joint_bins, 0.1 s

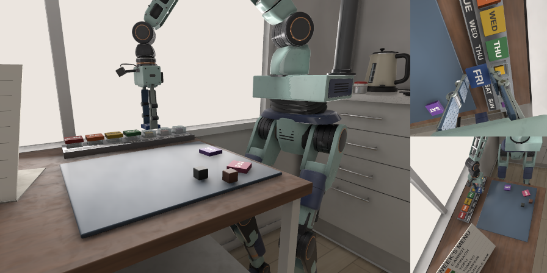R joints 31 41 -5 103 5 36 -29, 435 -277 89, -1 1 -100, -16 -99 -1, 50. Torso joints 371. Base. Camera 868 475 235, -66 -72 -23, -74 68 0

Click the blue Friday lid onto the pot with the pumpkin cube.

135 131 127 124 128 130 123 74 128 128 128 128
